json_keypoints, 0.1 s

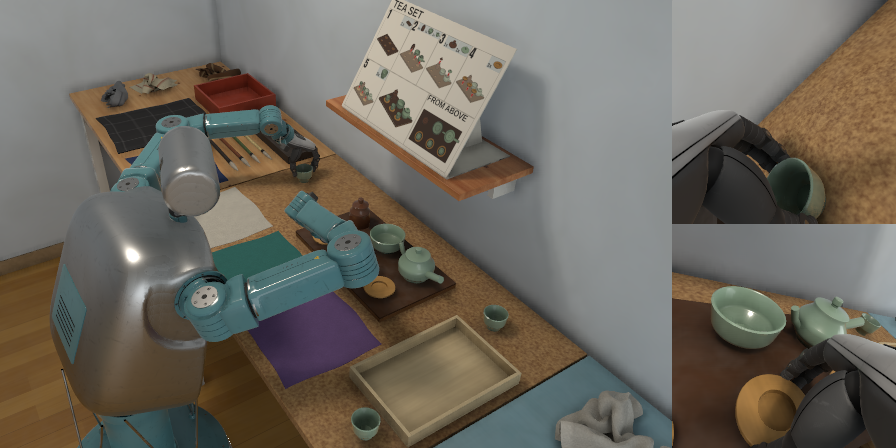R 604 -90 36, 19 17 -97, 70 -71 2, 71, tips 15 8 124, 21 95 126, 4 94 125. L 729 352 39, 0 1 -100, -100 0 0, 48, tips 15 -13 124, 21 -76 125, 5 -76 125. Base. Camera -155 -1162 1098, 45 67 -59, 84 -55 1
{"right": {"points": [580.4, -110.2, 151.6, 571.5, -57.4, 34.9, 635.8, -122.5, 36.4], "thumb": [15.3, 8.2, 124.4], "index": [21.1, 94.9, 125.7], "middle": [4.1, 94.4, 125.3]}, "left": {"points": [729.5, 351.6, 158.9, 694.9, 352.2, 39.0, 763.1, 352.3, 38.7], "thumb": [14.9, -13.0, 124.5], "index": [21.2, -76.4, 125.4], "middle": [4.7, -76.3, 125.5]}, "base": [0.0, 0.0, 0.000]}

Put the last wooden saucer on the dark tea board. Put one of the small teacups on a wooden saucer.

{"right": {"points": [580.3, -110.2, 148.6, 576.7, -62.6, 32.0, 630.6, -117.3, 33.3], "thumb": [16.1, 20.1, 123.7], "index": [21.0, 88.6, 126.5], "middle": [4.1, 89.9, 125.3]}, "left": {"points": [729.5, 351.6, 159.2, 702.4, 352.2, 39.3, 755.6, 352.2, 39.1], "thumb": [16.0, -25.4, 123.3], "index": [21.1, -68.7, 124.4], "middle": [4.6, -71.9, 124.7]}, "base": [0.1, -0.1, 0.000]}
